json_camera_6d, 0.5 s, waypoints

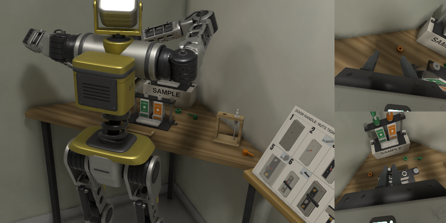R -75 -213 1666, 25 36 90, 92 21 -34, 9. L -297 -108 1748, 0 24 97, 100 6 -1, 60. Base. Camera 848, 5 -89 -45
{"right": {"position": [-0.075, -0.213, 1.666], "rotation": [0.311, -0.909, 0.276, 0.918, 0.212, -0.336], "gripper": 0.009}, "left": {"position": [-0.297, -0.108, 1.748], "rotation": [0.058, -0.969, 0.238, 0.998, 0.058, -0.009], "gripper": 0.060}, "base": [0.000, 0.000, 0.000]}

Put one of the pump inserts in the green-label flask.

{"right": {"position": [-0.092, -0.216, 1.675], "rotation": [0.277, -0.917, 0.287, 0.936, 0.191, -0.295], "gripper": 0.000}, "left": {"position": [-0.303, -0.107, 1.747], "rotation": [0.089, -0.977, 0.194, 0.995, 0.080, -0.056], "gripper": 0.060}, "base": [0.000, 0.000, 0.000]}
